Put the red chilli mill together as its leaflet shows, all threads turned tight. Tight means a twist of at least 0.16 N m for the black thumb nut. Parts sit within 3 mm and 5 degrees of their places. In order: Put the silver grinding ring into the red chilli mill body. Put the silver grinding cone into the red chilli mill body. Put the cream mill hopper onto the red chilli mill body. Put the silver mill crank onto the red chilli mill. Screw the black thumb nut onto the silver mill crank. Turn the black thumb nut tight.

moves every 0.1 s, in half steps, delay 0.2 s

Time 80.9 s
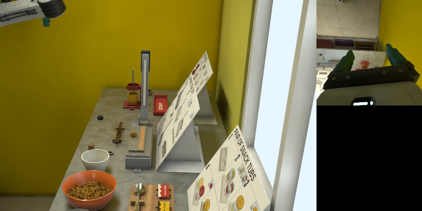C522 R359593750500600500477500597094e388556672

hold
B501497502
B505490506
B511481511
B515472516
B519464521
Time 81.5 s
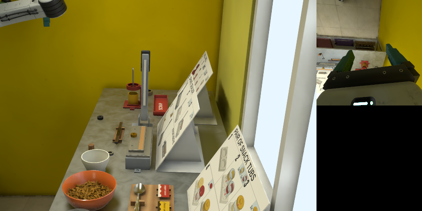C522 R360593749500600500476500597094e390556672

B524457525
B528452529
B530447532
B532444533
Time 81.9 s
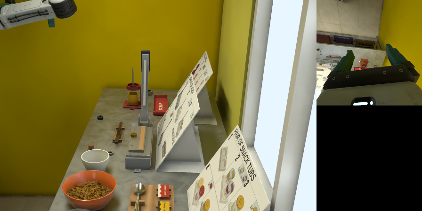C522 R367593744500600500469500595094e401556670

B533442534
B532443534
B531445532
B529449530
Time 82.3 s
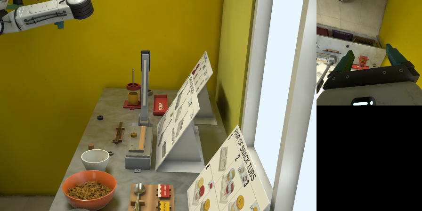C522 R378593739500600500460500591094e419556668

B526454527
B522460523
B517468518
B512477513
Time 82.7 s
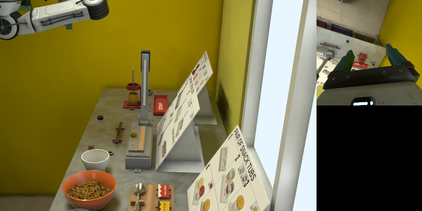C522 R387593735500600500453500588094e436556668

B507487508
hold
hold
hold
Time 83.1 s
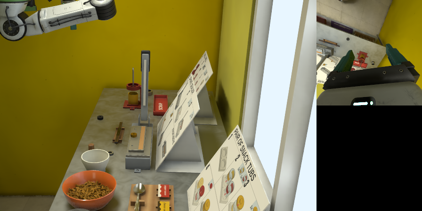C522 R392593734500600500449500586094e443556669

hold
R500518500500500500476e500494491
R504540502500496500500e501494485
R512564506500490500500e506520488
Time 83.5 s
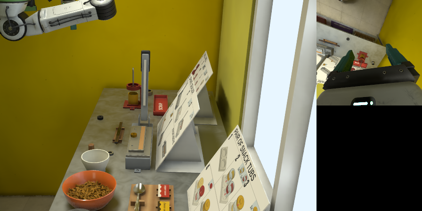C522 R392593734500600500449500586094e444556668

R521582511500482500500e512554495
R537592519500470500500e513578496
R550590526500460500500e511578492
R563582530500450500500e506572492
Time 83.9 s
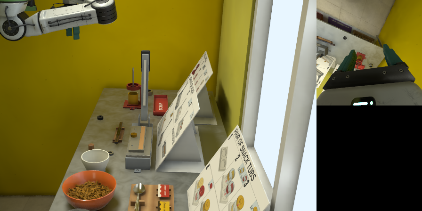C522 R395608735500600499440500580075e445561667

R572574535499444502500e505562496
R579564539499438502500
R581556540497436501500
R581548540496436500500
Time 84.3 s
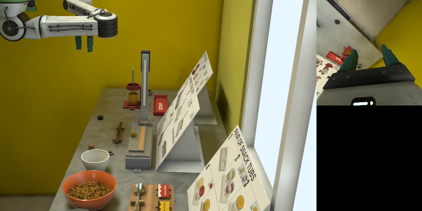C522 R409625742498600498415500553070e446576666

R581544540493436501500e495510527
R581538540491436500500
R583534541492436498500
R582534538490436497500
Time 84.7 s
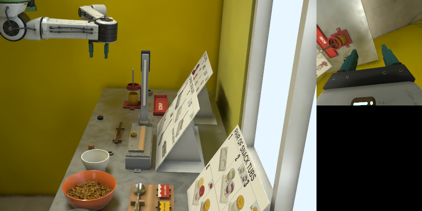C522 R426636751499600493400499509070e445582670

R584532537488438496500
R584532539488438494500
R584532539487438491500e481494558
R584530539486438488500e479492559
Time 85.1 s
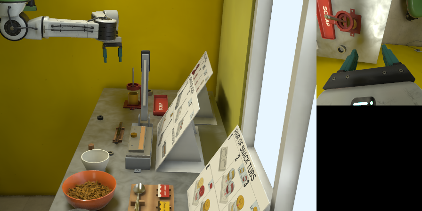C522 R443643759505599486407499464070e443583679

R585528540487438486500e477498558
R584532541486438484500
R584536541487438482500
R582542542489440478500
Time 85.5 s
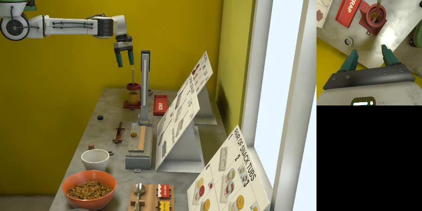C522 R461651767520596481432499427070e438583692

R582546542491440475500
R579556543493442474500
R575566541495446475500
R559574533498458478500
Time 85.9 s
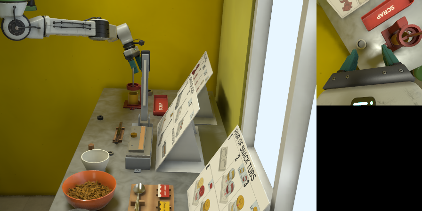C522 R478661776542590486470499405070e432588702

R541576526501470485500
R521562516503482490500
R508544506
R503524504501498498500
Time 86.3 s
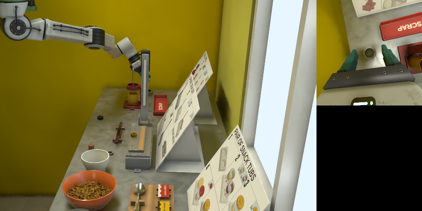C522 R489676782555583497497499400070e426599707

R501514503
hold
hold
hold
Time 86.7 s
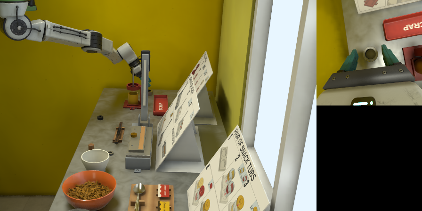C522 R490681782556583499498499400070e422604710

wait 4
R497516501
R497534501
R497544501
R500538500
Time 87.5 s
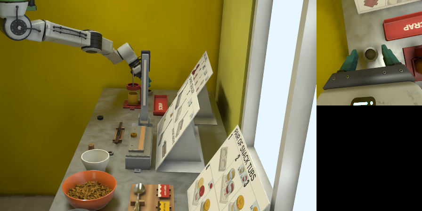C522 R490682782556583499498500400070e422605710

R500528500
R500514500
Re500500500
R500500500
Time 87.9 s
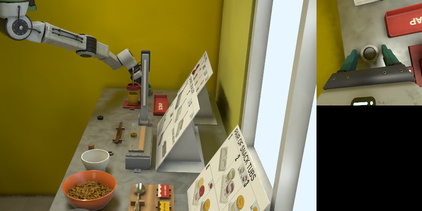C522 R490691782556583499498500400070e414612715

hold
hold
hold
hold
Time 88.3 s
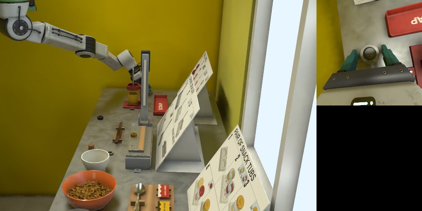C522 R490691783556583499498500400070e413612716

R500500500500500500470
hold
hold
hold
hold
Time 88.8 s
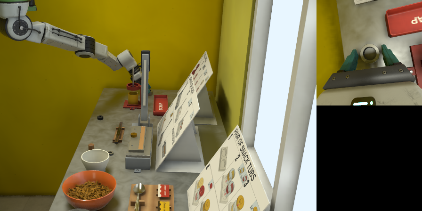C522 R490691783556583499499500400070e413612716

hold
hold
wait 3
R500480500
R498460499
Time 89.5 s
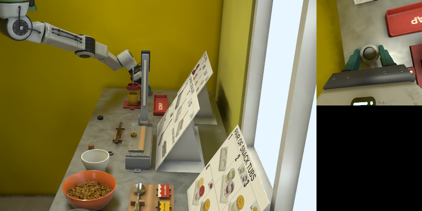C522 R490691783556583499498500400055e413612716

R501430494
R497408489e571430445
R493394478500498500500e572420434
R487394469500498500500e565424428
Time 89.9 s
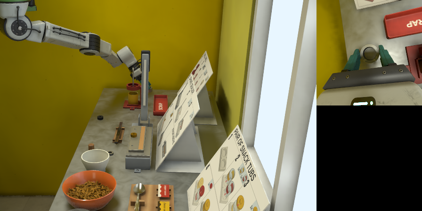C522 R489684782556583499498500400055e421606710

R483398460500496500500e557428428
R478402450500496500500e549432422
R476408442500496500500e541432420
R472412436500496500500
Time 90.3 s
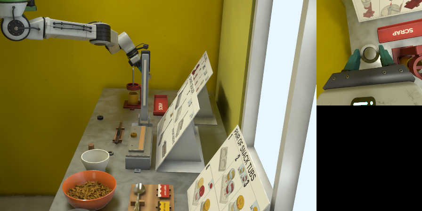C522 R487665778557582500500500400055e436590695

R469418430499494502500
R467428424499494502500
R465438416499494502500
R464448414500494500500
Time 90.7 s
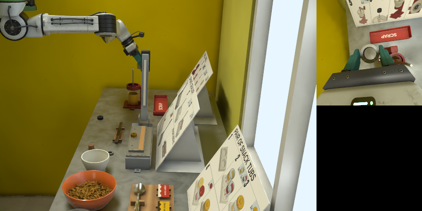C522 R481644763557582503504501400055e444577678

R466468422500494500500e505470421
R471492435e501478437
R481522459497496501500e501502464
R490544479
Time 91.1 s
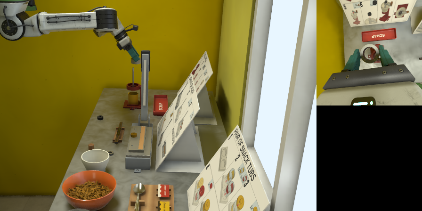C522 R474634746556582506509501400055e446569658

R497564494
R498572499
R498574499
R498570499
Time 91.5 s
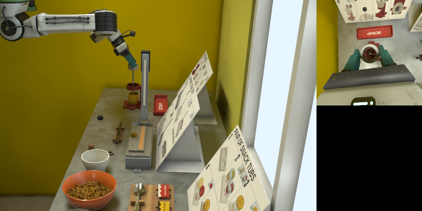C522 R471642740556583506511500401055e447573654

R500556500
R500540500
R498524499
R498512499
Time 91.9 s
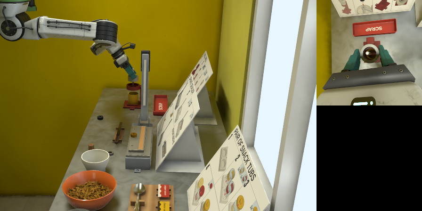C522 R471657740556583506511500401055e447583655

R500504500
hold
hold
hold
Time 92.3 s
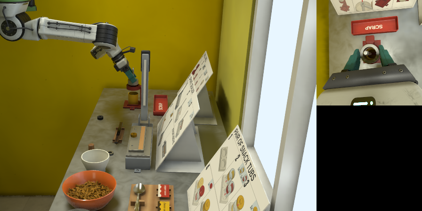C522 R471661740556583506511500401055e446586656

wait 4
R498502499
R498506499
R500506500
R499504502
R498504499e500498504
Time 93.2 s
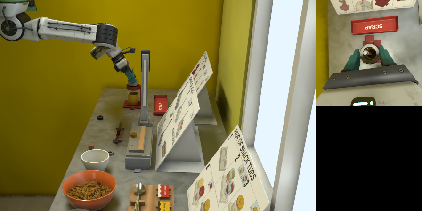C522 R471662740556583506511500401055e446586656

R498506499e500498504
R500508500
R500510500
R500510500
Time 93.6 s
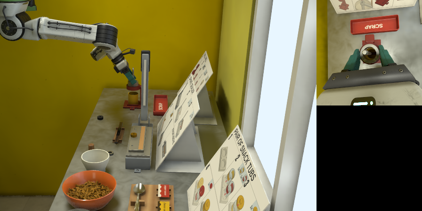C522 R471663740556583506511500401055e446586656

R500506500
hold
hold
R498500499500500500511
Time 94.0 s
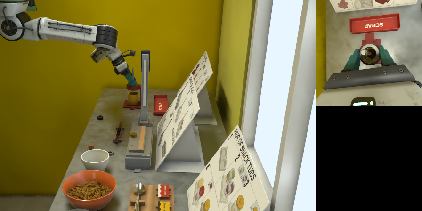C522 R471665740556583506511500401055e446588657

hold
hold
R500500500
hold
hold
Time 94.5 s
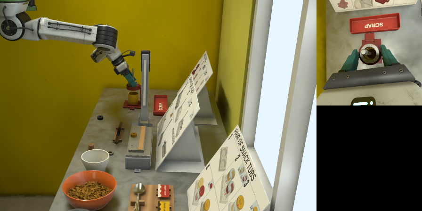C522 R471666740556583506511500401066e446588657

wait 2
R500482500
R500462500
R500444500
R500436500
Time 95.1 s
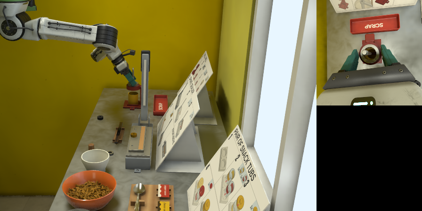C522 R471664740556583506511500401066e446587656

R500426500
R502418501e503446490
R509406505e499438497
R516398508e497432496
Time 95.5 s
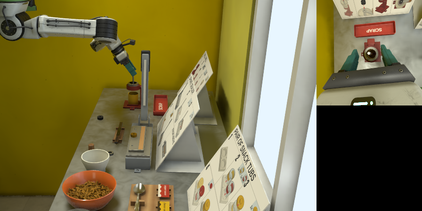C522 R471649740556583506511500401066e447579655

R524394515e496434500
R529398517e494442508
R535400523e492446516
R543402527e491452522
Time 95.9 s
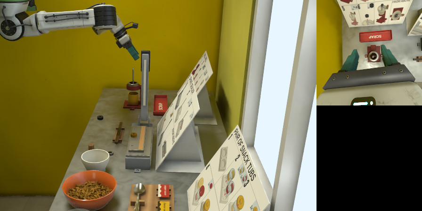C522 R475628742556583506511500401066e446566654

R545412530e491460527
R543426529e491466527
R536446521
R526466516
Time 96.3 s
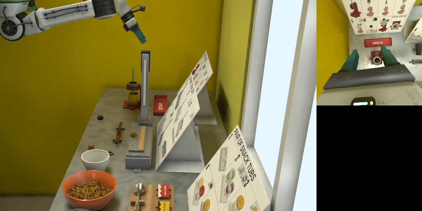C522 R484608748556583506511500401066e444556658

R515480510
R508488506
hold
hold
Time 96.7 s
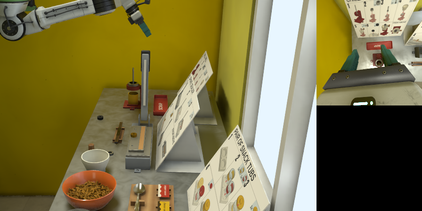C522 R489602751556583506511500401066e443552663

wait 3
R499500497
hold
R500500500
hold
